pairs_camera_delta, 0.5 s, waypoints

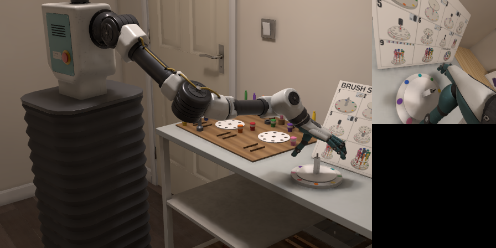R 430 105 1559, 6 93 36, 99 -1 -15, 96, tips 15 -28 114, 21 123 113, 4 123 115, -13 123 111, -29 116 93. Base. Camera 691, -3 -95 -32

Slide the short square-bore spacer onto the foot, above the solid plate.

position x=-1 y=-8 z=-2 rotation rx=+0.1 ry=-0.1 rz=+0.2 thumb thumb_x=+0 thumb_y=+1 thumb_z=+1 index index_x=+1 index_y=-4 index_z=+3 middle middle_x=+0 middle_y=-1 middle_z=+1 ring ring_x=+0 ring_y=-1 ring_z=+1 little little_x=-1 little_y=+2 little_z=-2 | base forward=+0 left=+0 turn_left=+0.0
